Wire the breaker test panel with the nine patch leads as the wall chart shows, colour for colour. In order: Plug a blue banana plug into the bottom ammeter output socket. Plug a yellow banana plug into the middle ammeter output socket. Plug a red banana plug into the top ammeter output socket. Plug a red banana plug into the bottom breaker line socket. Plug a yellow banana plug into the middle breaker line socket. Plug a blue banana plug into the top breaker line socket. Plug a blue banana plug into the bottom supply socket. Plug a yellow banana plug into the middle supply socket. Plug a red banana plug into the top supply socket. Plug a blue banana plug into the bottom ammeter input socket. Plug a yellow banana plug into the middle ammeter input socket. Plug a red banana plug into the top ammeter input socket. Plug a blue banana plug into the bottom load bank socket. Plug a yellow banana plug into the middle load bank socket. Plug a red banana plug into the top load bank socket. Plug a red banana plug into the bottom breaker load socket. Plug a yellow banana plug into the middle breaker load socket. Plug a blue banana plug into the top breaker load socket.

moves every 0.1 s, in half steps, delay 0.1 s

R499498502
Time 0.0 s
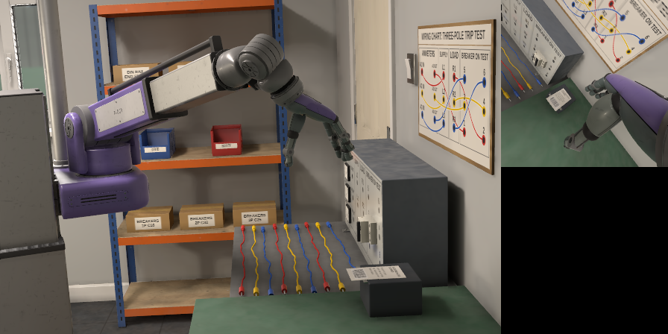C511 R532556580500600500594500534093t515490622i521603619m504605623r487605619l472601598e492512587

Rm500499500
Ri498500500m500485501r500493502l500498501
Ri496500500m500461494r500464501l501481507
Ri495500500m501443477r501442485l504457503
Rm502451466r503441464l509441481
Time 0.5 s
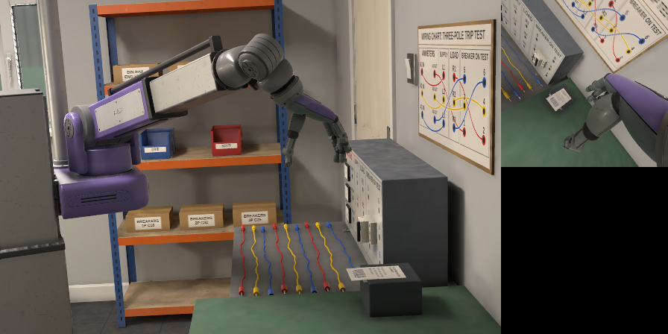C511 R532556580500600500594500534079t515490622i517603619m504564616r487568620l473580605e492512587

Rm502473472r504464463l509454467
Rm501490485r503486474
Rm501497494l503494489
Rr500499495l501499498
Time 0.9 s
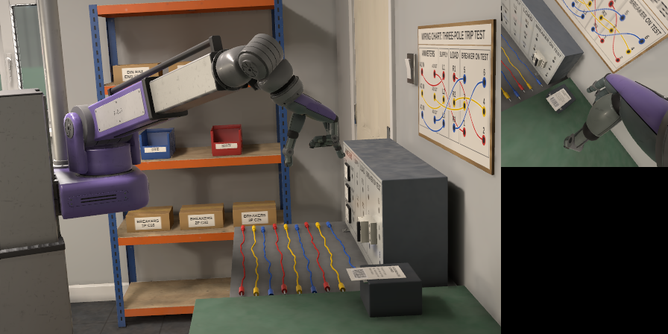C511 R532556580500600500594500534065t515490622i516603619m506537588r491532581l481534574e492512587

Rl501499498 B497503500
Rr500499498 B490512500
Rr500499498l501499498 B480524500
Rr500500498l501500498 B471534500
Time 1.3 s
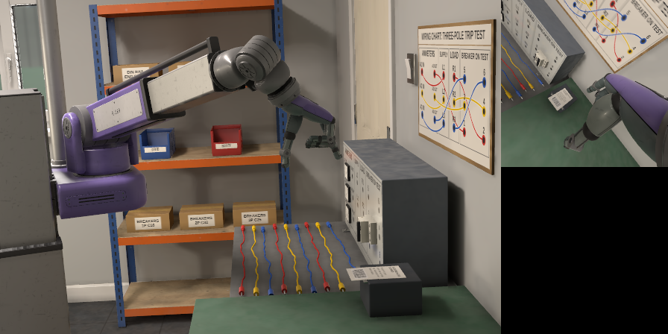C511 R527557583500600500594500534065t515490622i516603619m507536587r491531579l481532572e486512590

Rl501500499 B466540501
B463543501
B463543500
B466539500
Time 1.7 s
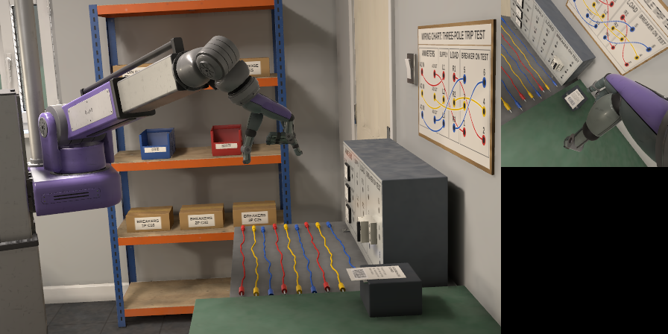C511 R506556595500600500594500534065t515490622i516603619m507536587r491532578l482532571e466512601

B473531500
B482521500
hold
hold
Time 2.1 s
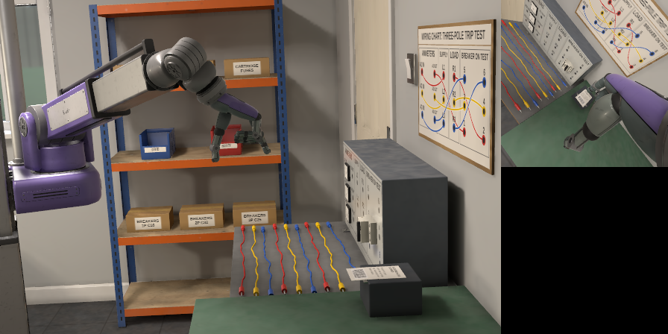C511 R495556602500600500594500534065t515490622i516603619m507536587r491532578l482532571e456512607

hold
hold
hold
hold
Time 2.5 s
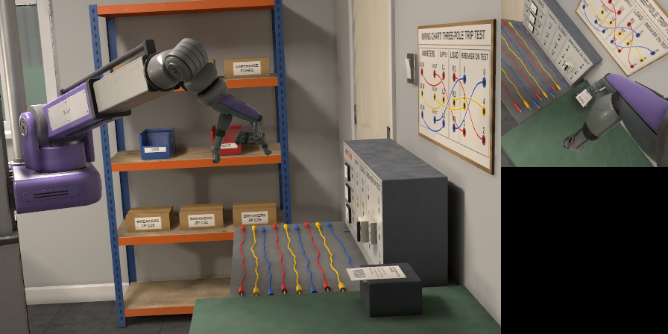C511 R496556601500600500594500534065t515490622i516603619m507536587r491532578l482532571e456512607

hold
R504502519500502500500t500502500i500499500
R507506540500504500500t500505500i499496501
R514510566500508500500t500508500i499493502
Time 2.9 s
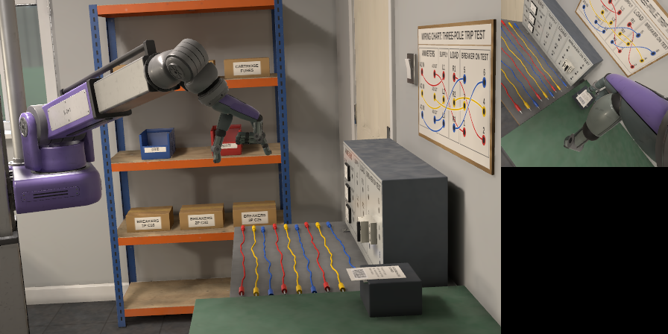C511 R497557605500600500594500533061t515492622i516602619m507536587r491532578l482532571e456513611

R518514586500510500500t500510500i500491503
R522516601500510500500t500511500
R524518609500512500500t500511500i500493502
R524518609500512500500t500511500i500492501
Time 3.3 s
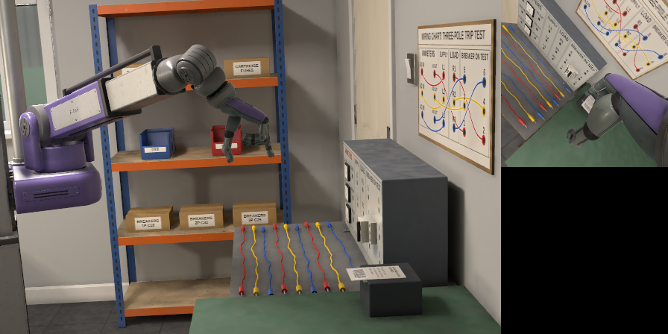C511 R501561624500600500597500525044t515505622i515592622m507536587r491532578l482532571e458516631

R523520611500512500500t500509500i500490501
R524520612500512500500t500506500i500490501
R524520609501512498500t500504500i500490501
R524520609501512498500t500504500i500490500
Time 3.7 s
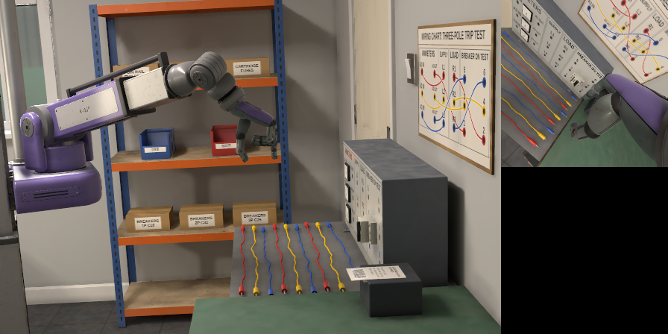C511 R506565647500600500599500516028t515515622i515579623m507536587r491532578l482532571e460520653

R524520609500512500500t500505500i500492500
R524518612500512500500t500506500
R524518609501512498500t500507500i500494500
R522518601501512498500t500507500i500493500
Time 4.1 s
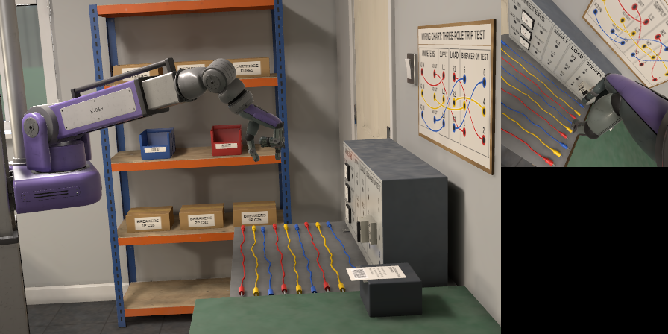C511 R511569669500600500600500508017t515521622i515570623m507536587r491532578l482532571e462524674

R519516591500510500500t500508500
R514512569500508500500t500504500
R509508549501506498500t500505500i500499500
R503502524t500505498i500494499m500500499l501500499
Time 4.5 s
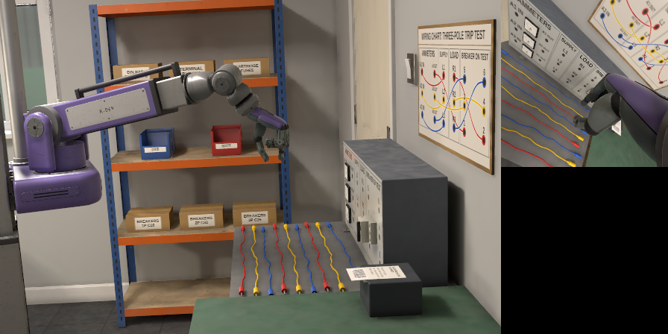C511 R514572684500600500600500501007t515528622i516565623m507536587r491532578l482532571e463527689

R502500508t500501500i500499500m499500500l501500500
R500500500500500500500t500501500i500501500
Rt500499500
R498498499
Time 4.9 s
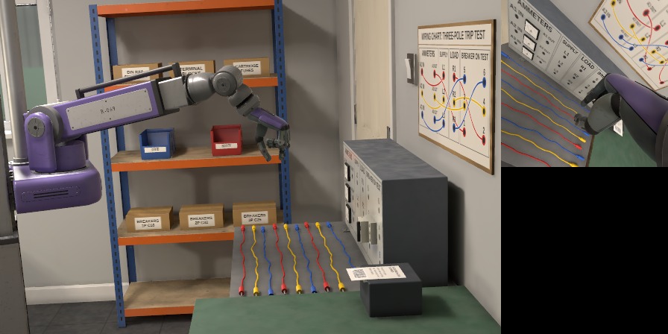C511 R515572685500600500600500501005t515530621i516564623m506536587r491532578l482532570e463527690

hold
hold
R498498499
hold
hold
R497498501
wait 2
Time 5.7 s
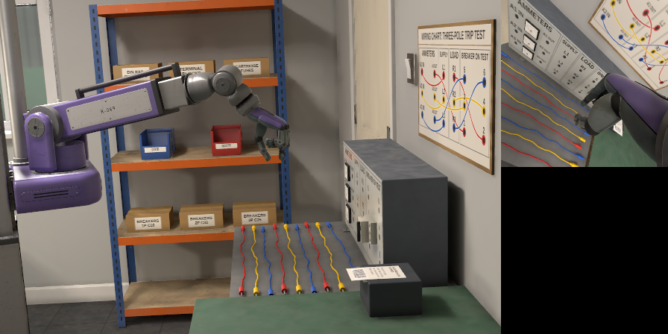C511 R514572685500600500600500501005t515530621i516564623m506536587r491532578l482532570e463527689

R503510514501504498500
R506524530503512499500
R510542550506520499500
R515554565507526497500
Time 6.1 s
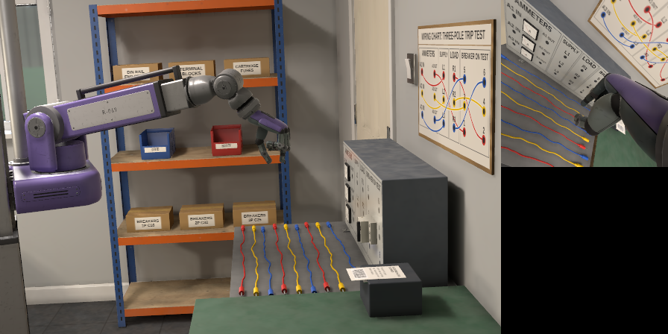C511 R516577691501600502600500493005t515530621i516564623m506536587r491532578l482532570e463531695

R516564578508530496500
R519568584508532496500
R520570585508534496500
R521570584508534496500
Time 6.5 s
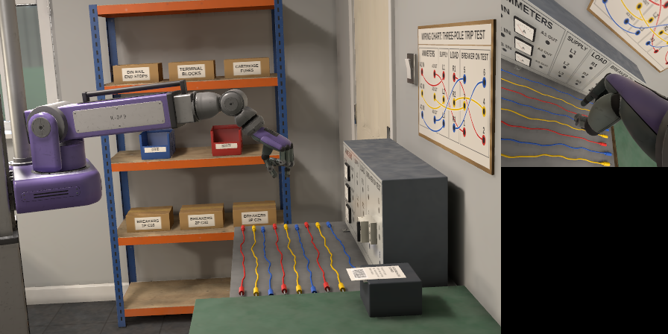C511 R520591708504600507596498471005t515530621i516564623m506536587r491532578l482532570e465543712

R523570585509534497500
R526570584509532497500
R527568583509532497500
R527568583509534497500
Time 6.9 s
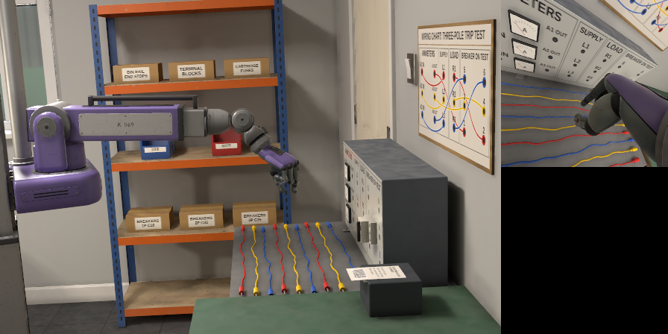C511 R525606725509599512586499449005t515530621i516564623m506536587r491532578l482532570e470555729

R528564578508532496500
R526558570508528496500
R517540550507520497500
R512526532504514498500
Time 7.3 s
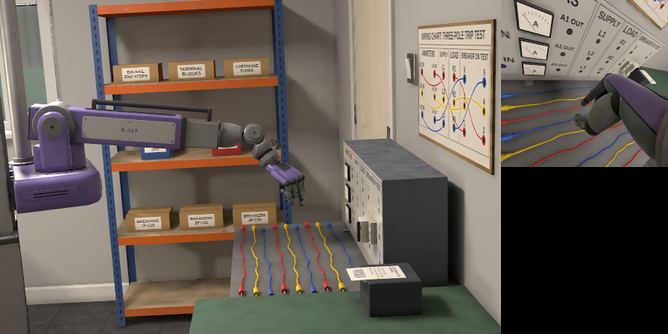C511 R531618740514598514574499433005t515530621i516564623m506536587r491532578l482532570e476566744

R506512516503508499500
R502506508
hold
hold
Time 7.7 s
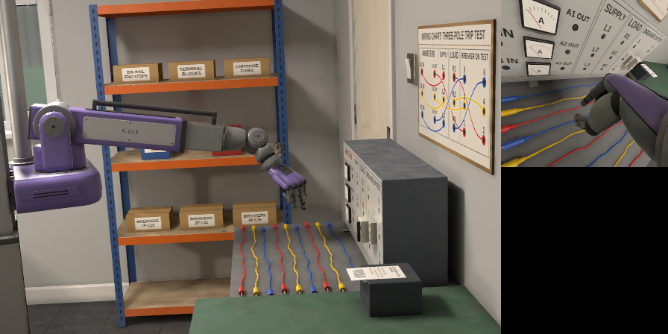C511 R532620743514598515572500430005t515530621i516564623m506536587r491532578l482532570e478568747

hold
R507504507503492499500
R518514517507482497500
R531524530512472496500
R540530541517462497500
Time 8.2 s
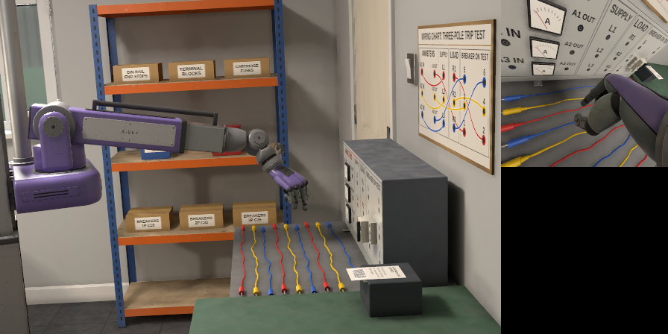C511 R534622745514597519577501436005t515530621i516564623m506536587r491532578l482532570e480570746

R546534547519456496500
R547534548519454493500
R550530547519454493500
R553530547520454494500
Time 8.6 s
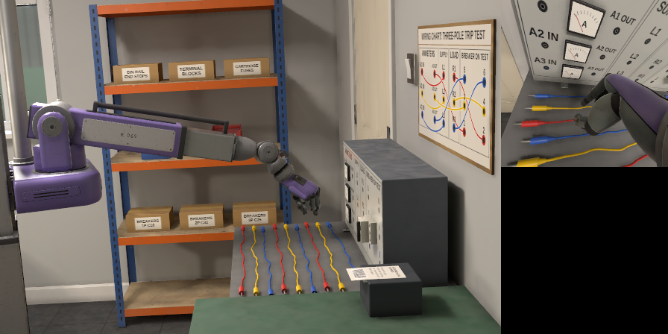C511 R543629756508594534593505463005t515530621i516564623m506536587r491532578l482532570e489577742

R551532543520456494500
R544534539519460493500
R532530528516468494500
R521522519512478496500
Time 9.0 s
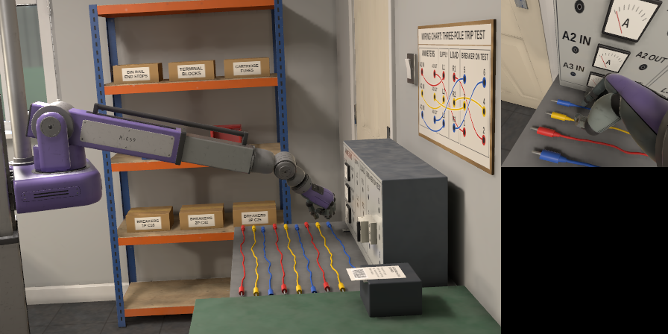C511 R553636765499589546600505493005t515530621i516564623m506536587r491532578l482532570e502587738

R511512509507488497500
R502504504
hold
hold
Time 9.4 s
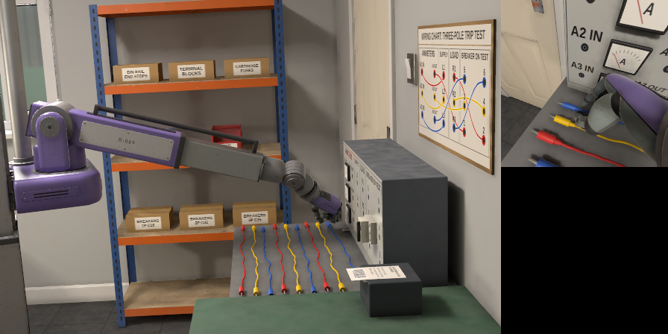C511 R555639767497587550600504500005t515530621i516564623m506536587r491532578l482532570e504589737

hold
R507500514500494500500
R515502529500490500500
R516512530502490501500
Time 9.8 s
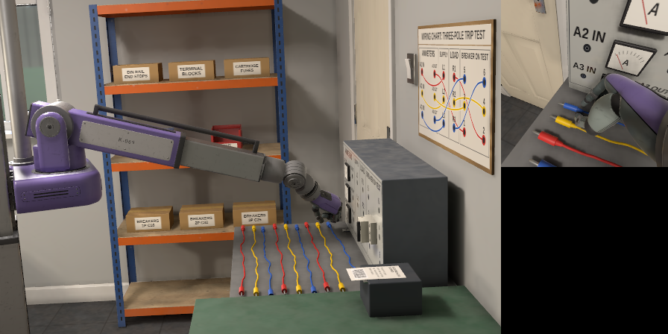C511 R556639770495587549600504504005t515530621i516564623m506536587r491532578l482532570e507589739

R510522521503494499500
R505524511
R501518503
R498508499
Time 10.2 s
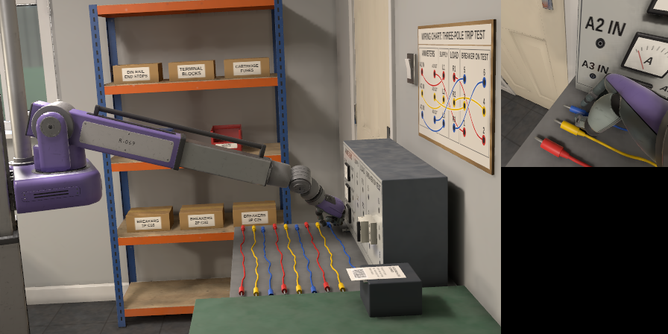C511 R558644773494586550600503507005t516530621i516564623m506536587r491532578l482532570e510594740

hold
Rt499500501
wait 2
Rt499502501i500498500
R497500501t499504499i500495499m501500499r500499499l501500500
Rt499508497i501491498m501498496r500499496l501499497
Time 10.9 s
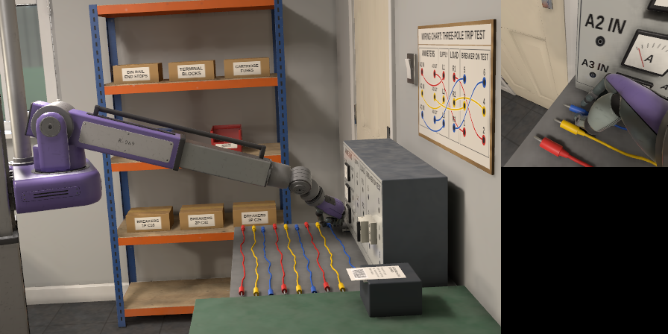C511 R558644773494586550600504507003t516532622i516563622m506536587r491532578l482532570e509594740

Rr500499496l502499496
Rm500498496r500499496l502499496
Rt500504499m500498496r500499496l502500496
Rt499502500i500498500m500498496r500499496l501500497
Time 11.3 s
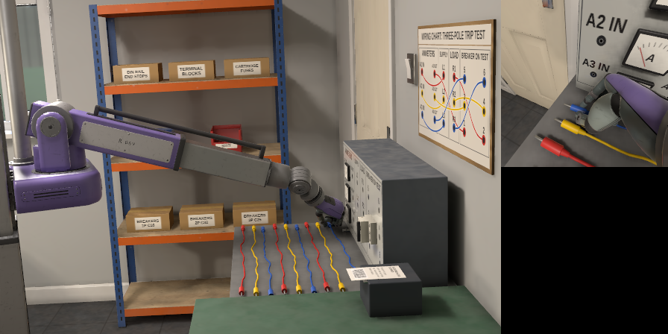C511 R558644773494586550600504507000t516535620i516559621m507534582r492530574l483531566e509594740

Rt499501500i500499500m500499496r500499496
Rr500500496
Rt499503500i500496499m500501499
Ri501496499r500500498
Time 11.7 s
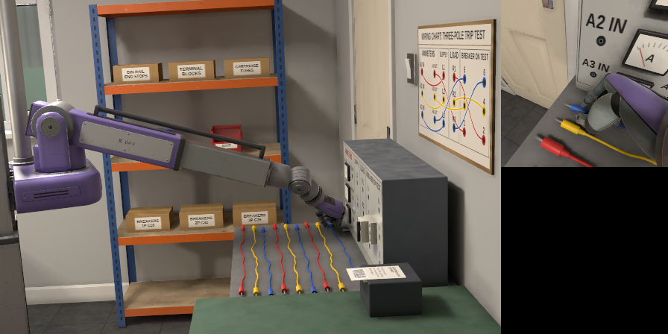C511 R558644773494586550600503507000t516535621i516559622m507533578r492530571l483531563e509594740

R498496499
R498484499t500504499
R494472498
R473472501500502500500
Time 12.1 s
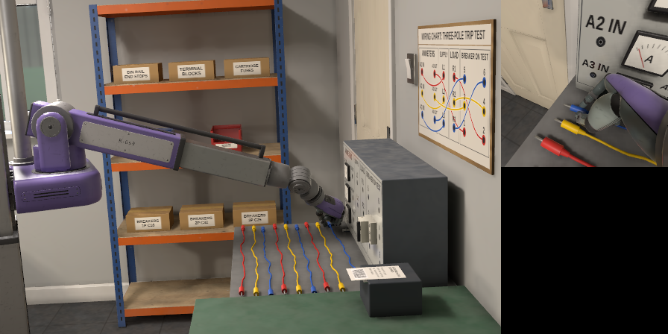C511 R558642773494586550600503507000t515535622i517558621m507534578r492530570l483531563e509591740

R455484504500506500500
R455498504500506500500
R467506502500504500500
R483504501
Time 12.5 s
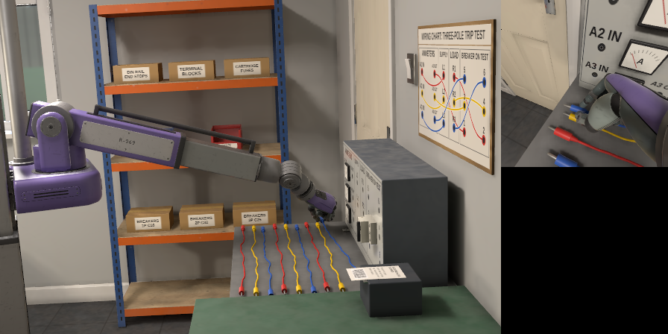C511 R550640774495586550600503503000t516536621i517559622m507534578r492530570l483531563e500590742

hold
hold
hold
hold
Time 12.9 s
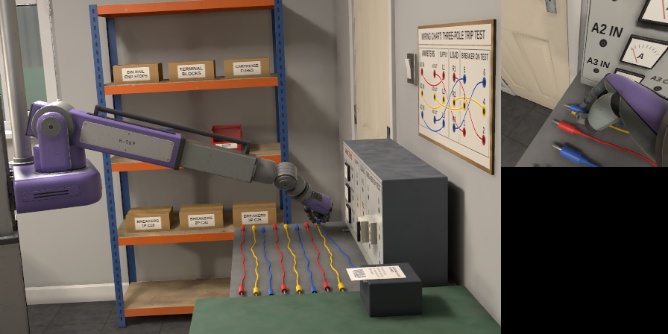C511 R549640774496586550600503503000t516536621i517559622m507534578r492530570l483531563e499590742

R500502500
R500506500
R498506499
Rt501502500i500498500m500500501r499500500l500501502
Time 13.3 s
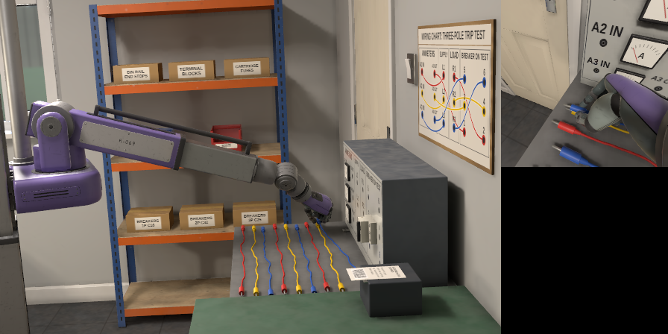C511 R549641774496586550600503503000t516536621i517559622m507534578r492530570l483531563e499591742

Rt500501500i499499500m500500502r500500501
Rm500501503l500501503
Rt499501500r500500501
Ri500498500m500501502r500500501l501500503
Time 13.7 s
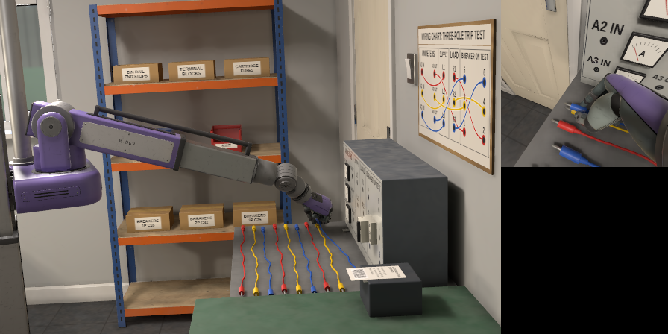C511 R549641774496586550600503503000t517535622i516560622m507534580r492530572l482531564e499591742

Rm500500502
Ri500499500m500500502r500500501
Rt501505498i501495499m500500499r500500499
Rt501506498i501494499m500499497r500500497l501500498
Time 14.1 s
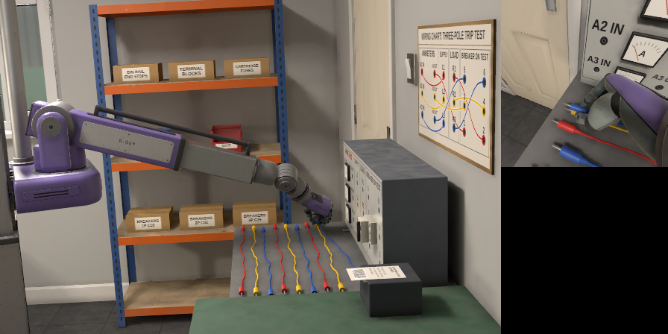C511 R549641774496586550600504503000t516535622i516560622m507534582r492530574l483531566e499591742

Rt500507497i501493498m500499496r500499496l501500497
Rt500507498m500499496r500499496l501500497
R498492496500506500500m500499496r500499496l501500497
R497480491502516501500m500499496r500500496
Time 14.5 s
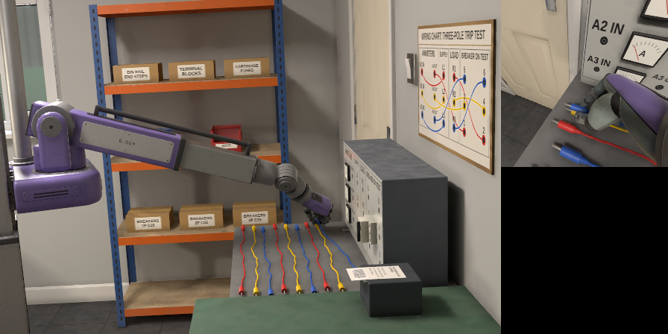C511 R549641774496586550600504502000t516535622i516559622m507533577r492529570l483531562e499591742

R492468483501530503500
R489462473501542503500
R487466462502548504500t501508497i501493498m500500499r499500497l500500499
R486476452502548504500t501509497i501491498m500500498r499500496l500500498
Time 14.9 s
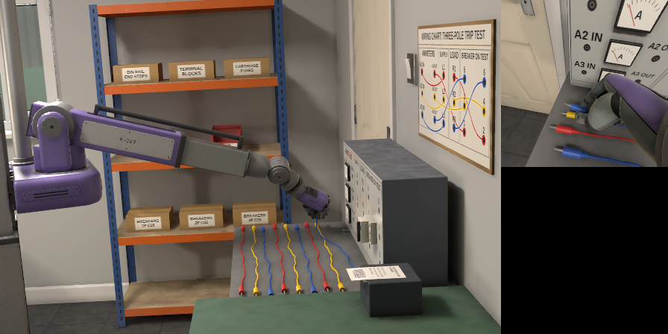C511 R547635769508586551597506475000t516535622i516559621m507533575r492529568l483531560e492585743

R485486447502550504500t501511496i501490497m500500497
R481490445502550504500t501512496i502488497m500500497r500500496l501500498
R483492443501550506500t501514495i502487496
R483494443501550506500t502515494i503485495m500500498
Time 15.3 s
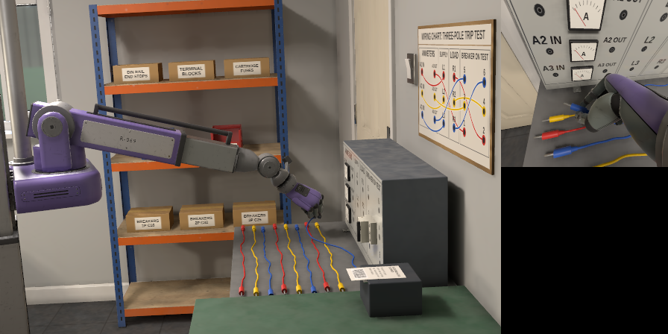C511 R545632758522585548582510444000t516536622i516559622m507533571r492529565l483531557e485582743

R484494444499550504500
R486494445499550504500
R490494450501550506500
R498494456502552504500
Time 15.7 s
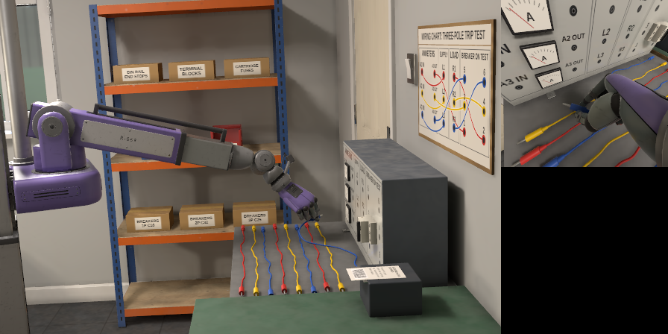C511 R542631747534585539558513420000t516536622i518559622m507533570r492529564l483531557e482580744

R509494465501550503500
R520496473499550504500
R531498482501550506500
R540498490501550506500
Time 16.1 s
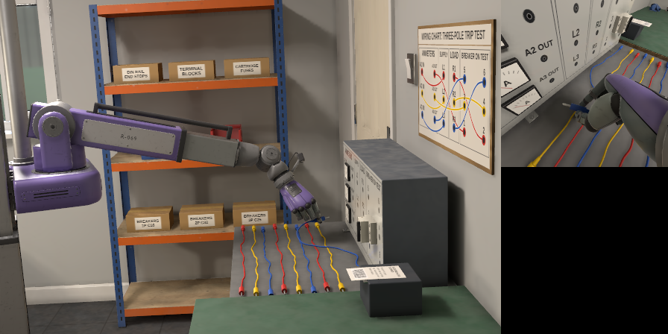C511 R546631740544586526526516405000t516536622i518559622m507533570r492529564l483531557e490579748

R541498496502542504500
R534498499501532503500
R522500500501520503500
Rt502513495i500488496
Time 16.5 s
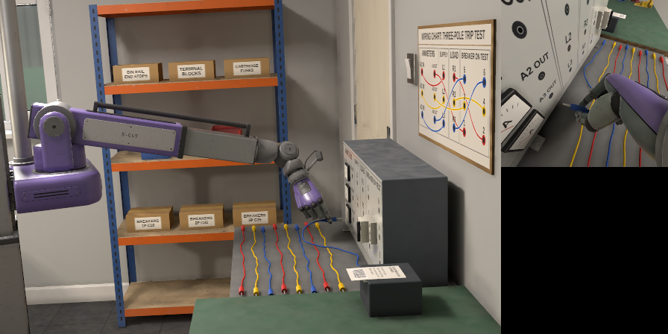C511 R554631740547587516502517401000t516536622i518559622m507533570r492529564l483531557e502579754

R501498498500502500500t502508497i500493498
Rt502507498i500494499m500500501l501500501
Rm500500502r500501500l501500502
Rt500506498m500500503l501500503
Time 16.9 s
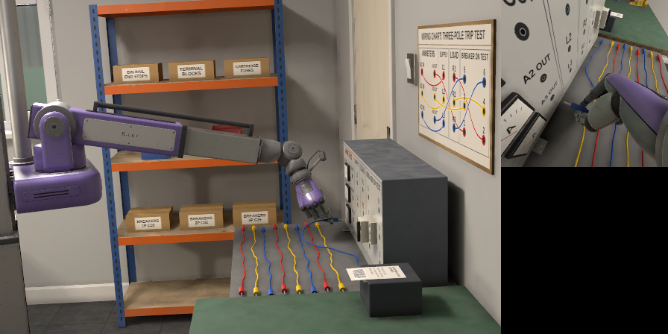C511 R554631740547587516501517401000t518536622i516560622m507533571r492529565l483531557e503579754

Rr499500500
hold
hold
R508498498
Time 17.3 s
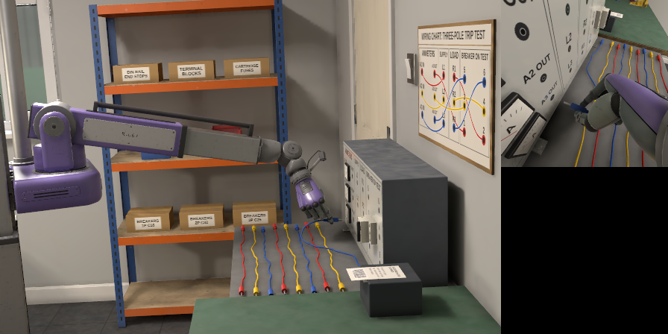C511 R554631740547587516501517401000t517535622i516559622m507533573r492529566l483531559e503579754

R521500497
R529500495500498500500
R531500497
R526498498500498500500
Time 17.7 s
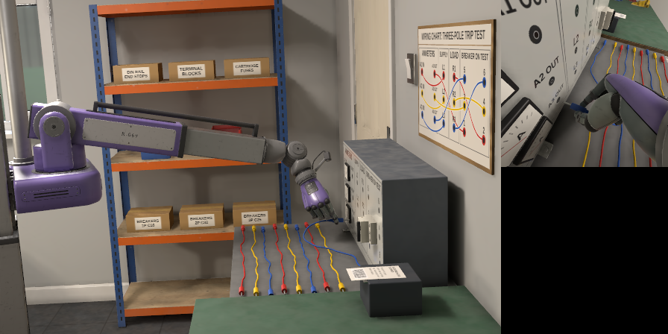C511 R559631739546587516502517401000t517535622i516559622m507533573r492529566l483531559e508579754

R517498499
R508496498
R504498498t500508497m500500501r500500499
hold
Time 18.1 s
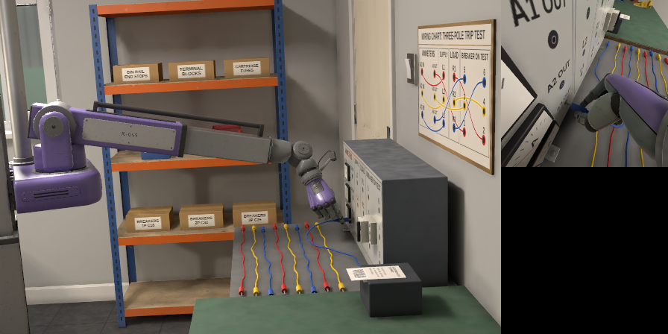C511 R562631739546587516503517401000t517535622i516559622m507533573r492529566l483531559e511579754

hold
R500498500
R503498502t501512495i502490497
R508496503t501515494i502487496m500500498r500500498l501500500
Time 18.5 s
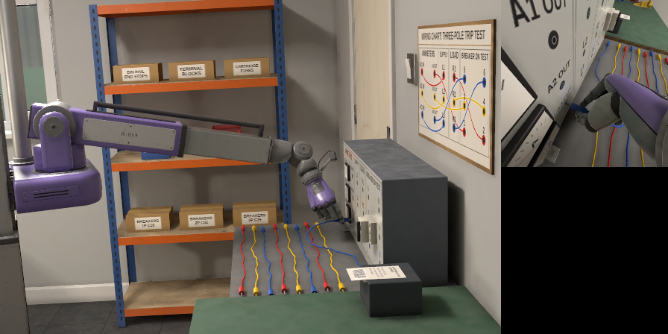C511 R562631739546587516503517401000t516536621i516559622m507533574r492529566l483531559e511579754

R512496500t502517493i503483494r500500497
R514498500t503519492i503479493m500500497l500500499
R514500500t504522490i504476491
R513500502t505525488i505474489
